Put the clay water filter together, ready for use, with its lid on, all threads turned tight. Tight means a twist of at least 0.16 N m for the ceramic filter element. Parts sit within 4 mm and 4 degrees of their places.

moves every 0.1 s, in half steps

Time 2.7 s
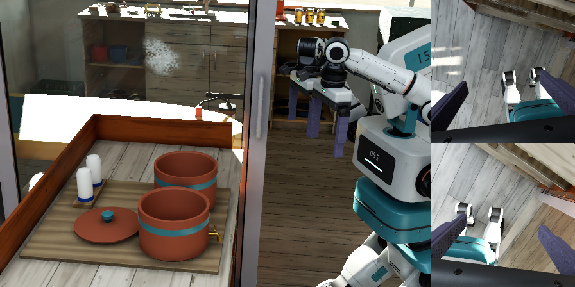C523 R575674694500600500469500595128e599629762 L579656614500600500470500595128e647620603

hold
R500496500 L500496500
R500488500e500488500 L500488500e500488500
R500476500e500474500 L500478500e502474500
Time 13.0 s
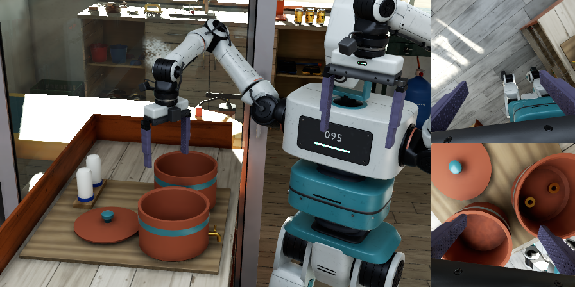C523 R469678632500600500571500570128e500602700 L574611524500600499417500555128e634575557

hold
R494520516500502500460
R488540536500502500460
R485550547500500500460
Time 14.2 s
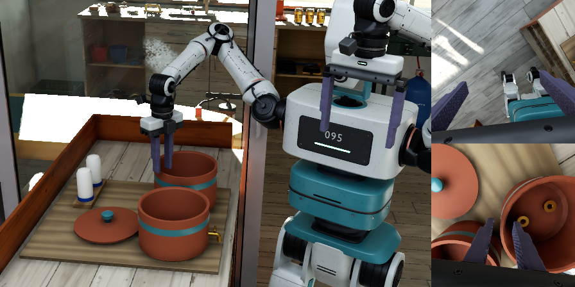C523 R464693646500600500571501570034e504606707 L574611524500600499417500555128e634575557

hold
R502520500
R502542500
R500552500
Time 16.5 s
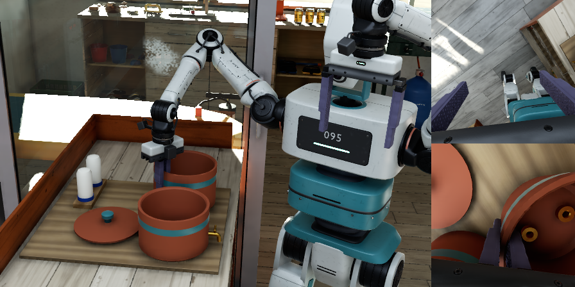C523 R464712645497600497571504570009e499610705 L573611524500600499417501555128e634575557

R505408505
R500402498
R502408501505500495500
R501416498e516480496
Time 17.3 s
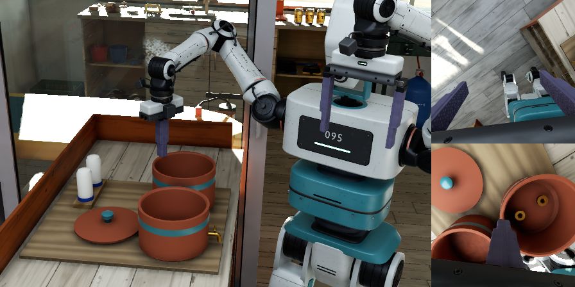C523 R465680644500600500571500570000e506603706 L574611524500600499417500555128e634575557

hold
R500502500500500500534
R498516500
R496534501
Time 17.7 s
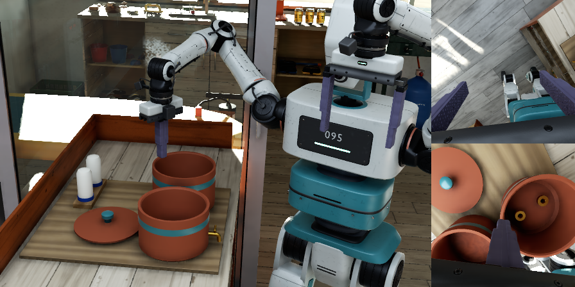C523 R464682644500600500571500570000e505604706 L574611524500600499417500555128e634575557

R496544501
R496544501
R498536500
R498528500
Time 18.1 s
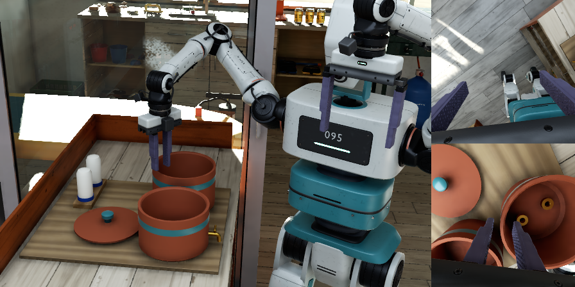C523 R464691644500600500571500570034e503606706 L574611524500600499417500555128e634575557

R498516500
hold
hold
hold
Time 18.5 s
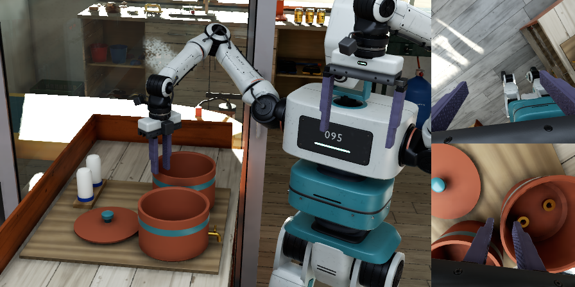C523 R463693644500600500571500570034e502606705 L574611524500600499417500555128e634575557

R500516500
R500536500
R500548500
R500550500
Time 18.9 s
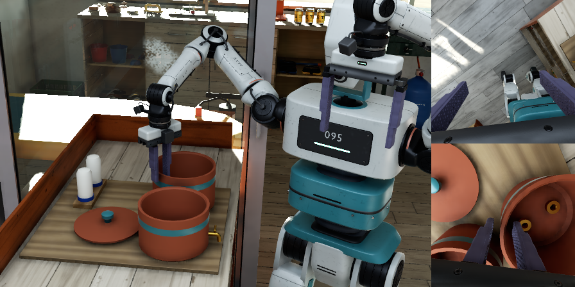C523 R463700644500600500571500570034e500608705 L574611524500600499417500555128e634575557

R500550500
R500550502
R500550500
R500550500
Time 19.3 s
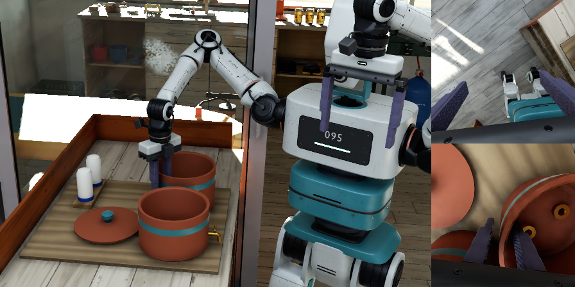C523 R463713644500600500571500570034e496611703 L574611524500600499417500555128e634575557

R500542500
R500532500
R500518500
hold
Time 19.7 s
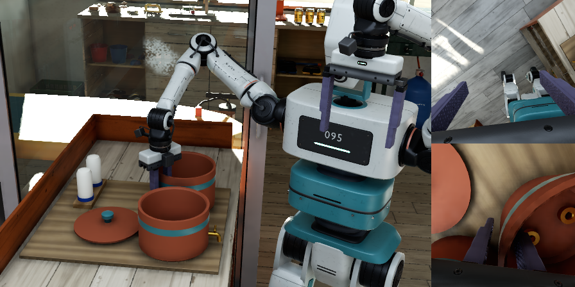C523 R463719644500600500571500570034e493613702 L574611524500600499417500555128e634575557

hold
R500500500500500502466
hold
hold
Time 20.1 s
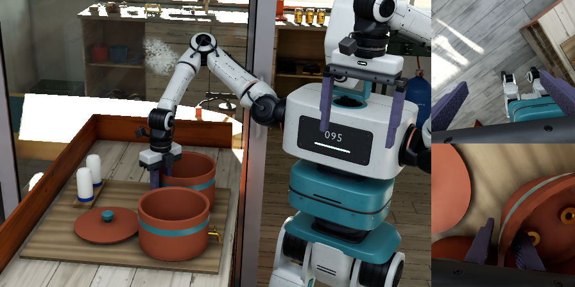C523 R463719644500600500571500570033e493613702 L574611524500600499417500555128e634575557

hold
hold
hold
hold
hold
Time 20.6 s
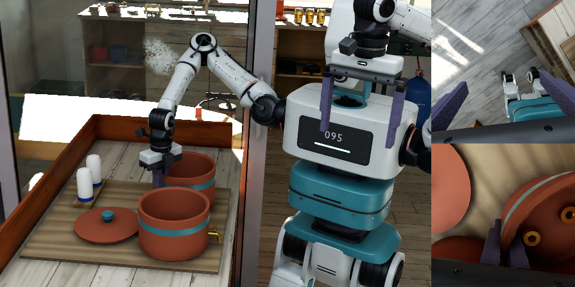C523 R464719644499600500572500569008e493613702 L574611524500600499417500555128e634575557

R499492502
R499482502
R500472500
R502468501
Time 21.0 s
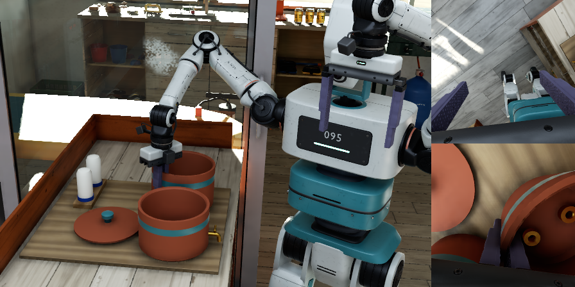C523 R463716644497600497571504570008e495611703 L574611524500600499417500555128e634575557

R505476505
R503476503
hold
R503488503508500492500
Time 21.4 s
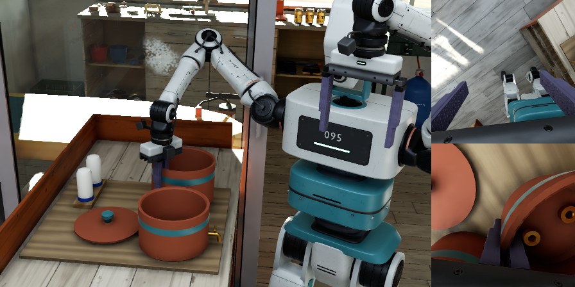C523 R463714644497600497571504570008e497610704 L574611524500600499417500555128e634575557

hold
R503492503508500492500
R505492503510500491500
R505492503
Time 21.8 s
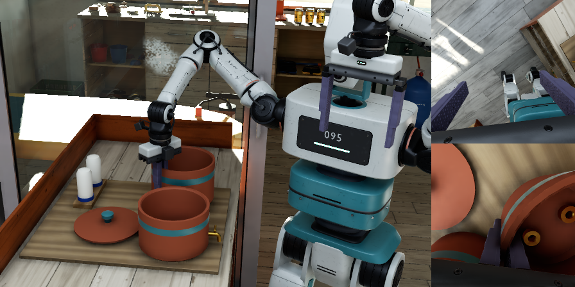C523 R463714644499600499571501570008e496611703 L574611524500600499417500555128e634575557

hold
hold
hold
R505490505508500492500
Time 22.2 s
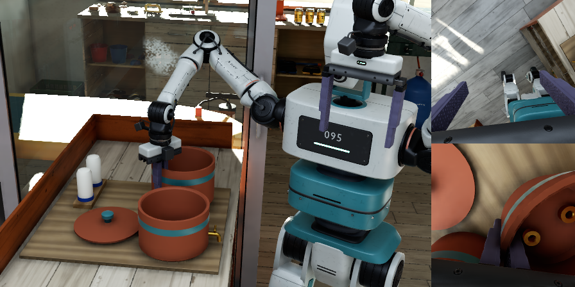C523 R463714644499600499571501570008e496611703 L574611524500600499417500555128e634575557

hold
R505492505
hold
hold
hold
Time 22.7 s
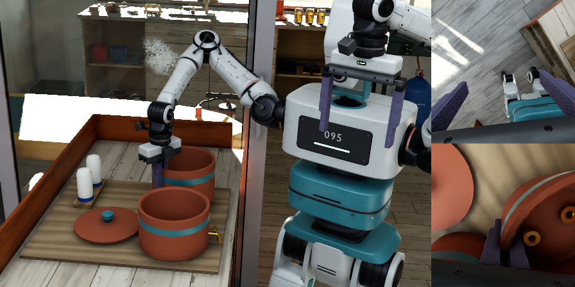C523 R463714644500600499571500570008e495611703 L574611524500600499417500555128e634575557

R503468503
R503440503
R503414503
R505402503
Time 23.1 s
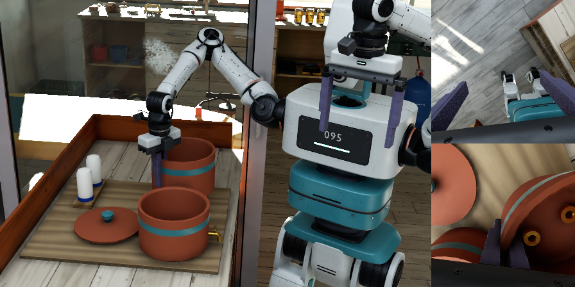C523 R463703645501600500571499570008e499609704 L574611524500600499417500555128e634575557

R504400501e533470510
R504408499e528474505
R502426493e513482501
R501446489e499488496
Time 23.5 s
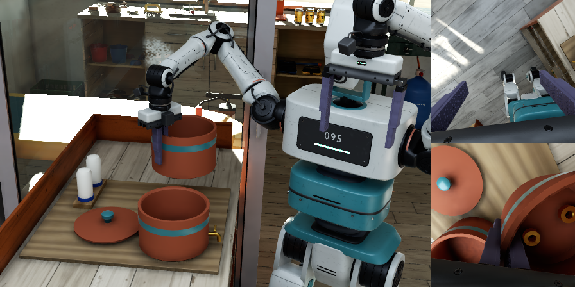C523 R463685644500600500571500570008e505604705 L574611524500600499417500555128e634576557

R502470493e498490499
Re500496500
R502492501
hold
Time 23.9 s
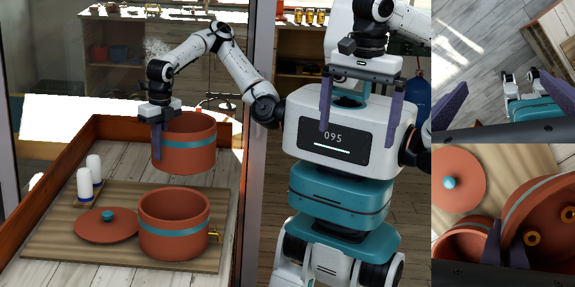C523 R463682642500600499571501570008e504604705 L574611524500600499417500555128e634576557

hold
R502492477
R500490451509502494500
R496492427509504494500
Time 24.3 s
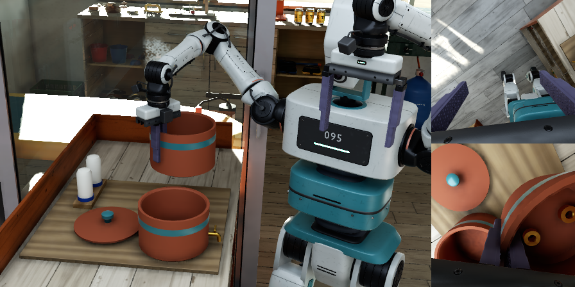C523 R463682637500600501572499569008e499604701 L574611524500600499417501555128e634576557

R495492415505504495500
R496492408503504495500
R496490408503504495500
R495490406503504495500e473472418
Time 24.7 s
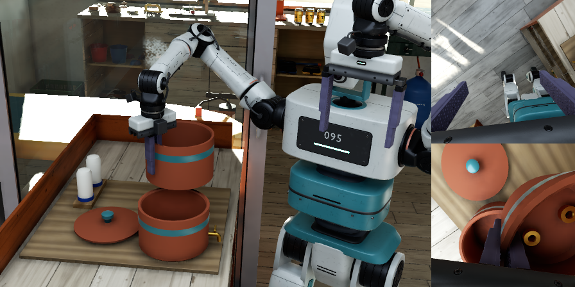C523 R461682617500600501575499566008e488602684 L574611524500600499417501555128e634576557

R495490406e482468412
R498490410505502495500e488472410
R498492416e491482414
R497498429e487498431
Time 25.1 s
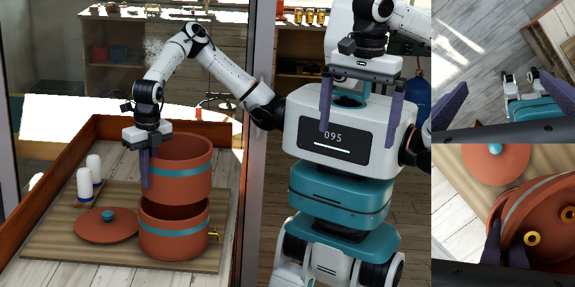C523 R459682597500600501577500564008e484597665 L574611524500600499417501555128e634575557

R499502445e486510450
R501508469
R501510487
R503506497
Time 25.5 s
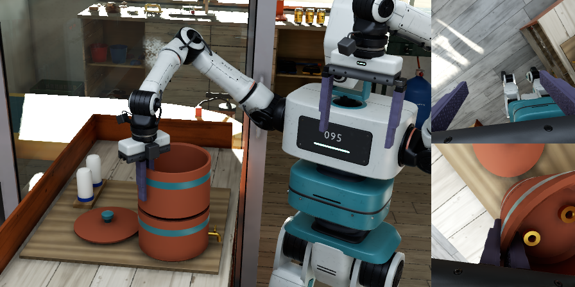C523 R458687588500600500576500565008e482600657 L574611524500600499417500555128e634575557

R505502503
R503502505
R503500505
hold
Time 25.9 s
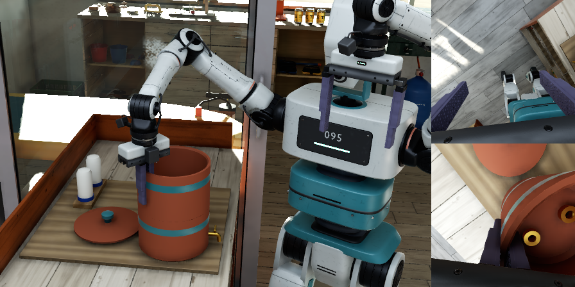C523 R458689588500600500576500565008e481600656 L574611524500600499417500555128e634575557

hold
R503496503
hold
R503506503500500500526
R503504503
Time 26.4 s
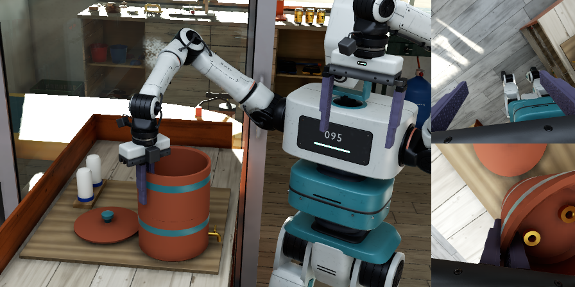C523 R459688588499600500576501565008e481600657 L574611524500600500417500555128e634575557

hold
R500502502
hold
hold
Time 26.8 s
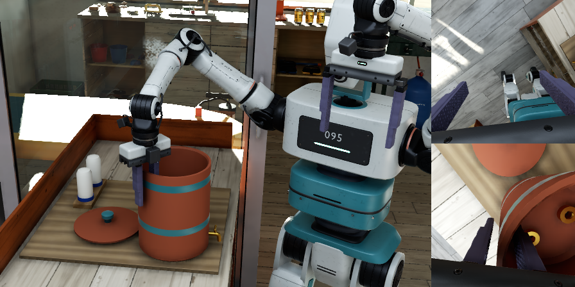C523 R459689588500600500576500565034e481600657 L574611524500600499417500555128e634575557

hold
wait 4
R500500498
R497500497
hold
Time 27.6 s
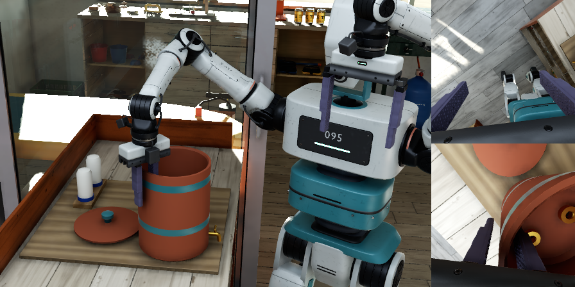C523 R458689588500600500576500565034e481600656 L574611524500600499417500555128e634575557

hold
hold
R500472500
R500440500
R502416500e507492513
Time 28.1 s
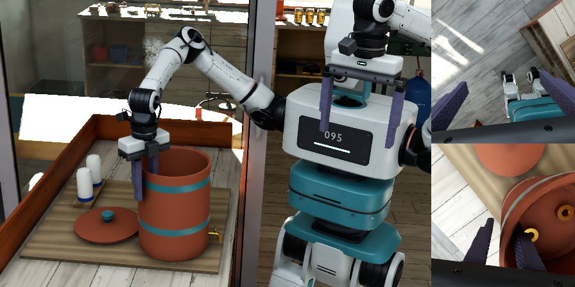C523 R458682588500600500576500565034e482598657 L574611524500600499417500555128e634575557

R502406500e507492511
R498412500e513484501
R495424505500502500530
R484444520500506500500
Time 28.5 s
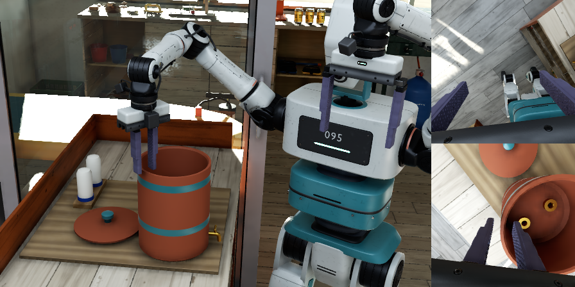C523 R458663589500600500577501564034e485596659 L574611524500600499417500555128e634575557

R468464539502508500500
R448484562502514500500
R433496580500518500500
R430504590500520500500
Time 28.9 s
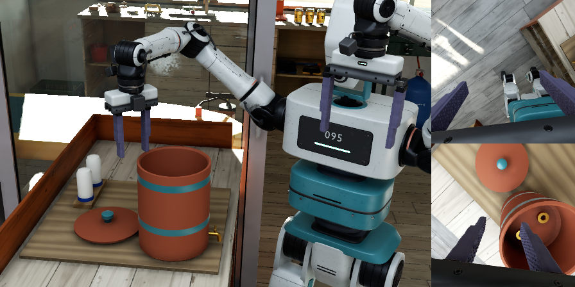C523 R449658599500600500582500558061e484598667 L574611524500600500417500555128e634575557

R428510592500520500500
R427524588500518502500
R429540586502518501500
R432552583502520501500
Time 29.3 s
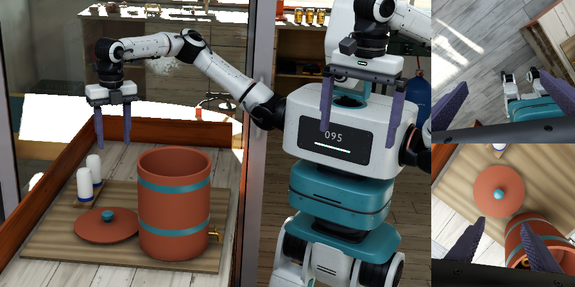C523 R433662619500600499589500545064e482606677 L574611524500600500417500555128e634575557

R435562580502520501500
R439566577502518501500
R439566577500518502500
R438566575500520500500
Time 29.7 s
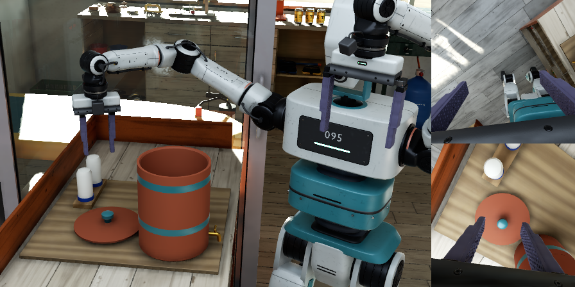C523 R417678639500600500596500529064e479616683 L574611524500600500417500555128e634575557

R442566572500520500500
R448558564502520501500
R454548555502518501500
R463538542500514502500
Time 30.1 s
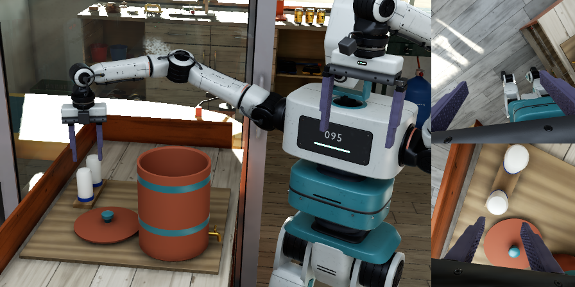C523 R406691654501600500599499515064e475623681 L574611524500600499417500555128e634575557

R473528531500512502500
R484514518
hold
R500500498
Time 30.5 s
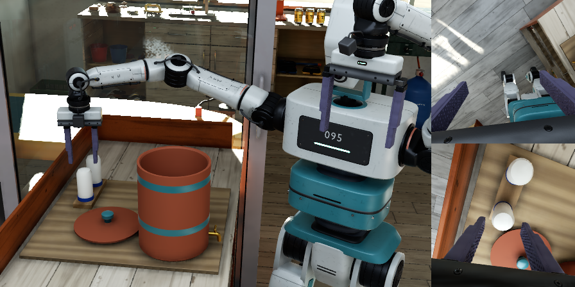C523 R402695658500600500600500509064e474625680 L574611524500600499417500555128e634575557

hold
hold
hold
R500518500500500500495
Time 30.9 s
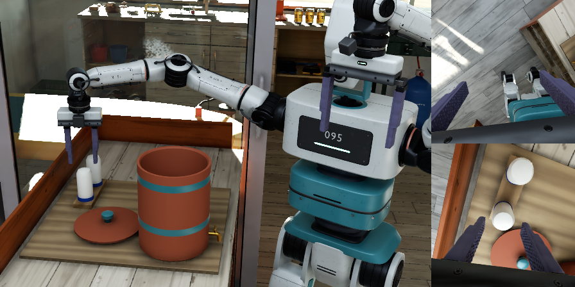C523 R402695658500600500600500509064e474625680 L574611524500600499417500555128e634575557

R502536500
R502546500
R500546498
R500540498
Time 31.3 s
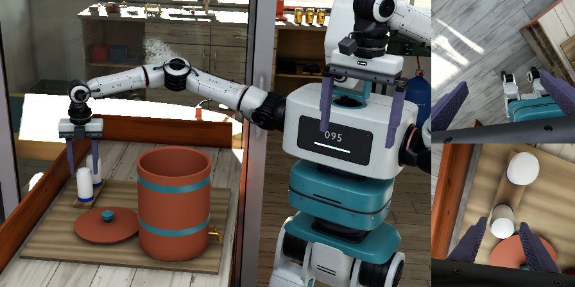C523 R402705658500600500600500509059e473628681 L574611524500600499417500555128e634575557

R500528500
R500514500
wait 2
R500498500500500500494
R500500500
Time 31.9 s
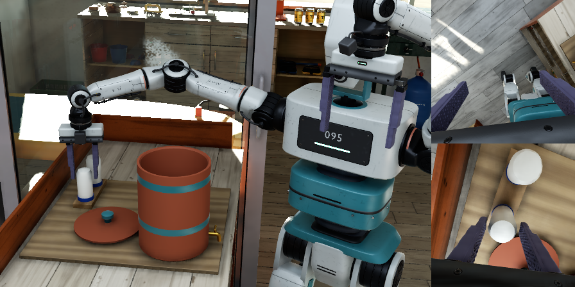C523 R402708658500600500600500509059e473629681 L574611524500600499417500555128e634575557

hold
hold
R498498500500500500494
hold
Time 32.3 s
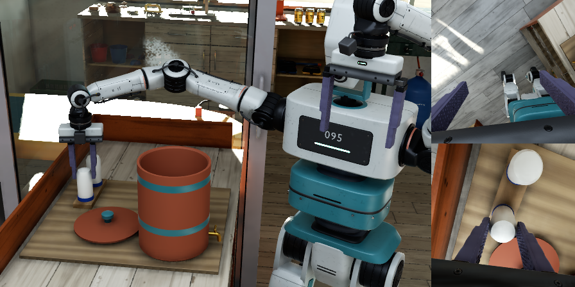C523 R402708658500600500600500509048e473629680 L574611524500600499417500555128e634575557

R500500500500500500494
hold
R500500500500500500494
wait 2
R500478500
